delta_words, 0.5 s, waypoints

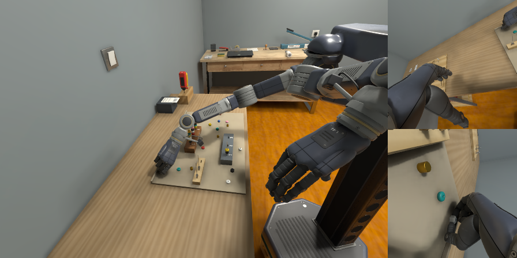R -192 592 599, -61 79 6, -11 -1 -99, 5, tips 17 32 106, 18 62 108, 7 43 74, -10 40 66, -22 39 59. L 189 314 259, 0 100 0, 99 0 15, 96, tips 15 12 123, 21 -106 124, 4 -106 125, -13 -107 122, -28 -104 102. Base. Camera 1402, -4 55 84, 100 8 0

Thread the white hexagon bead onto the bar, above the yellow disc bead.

R down 1 away 2 tipaway 0 close 2t500500499i500497499m500500497r500500498l501501498 L right 0 tipaway 0 B500500500
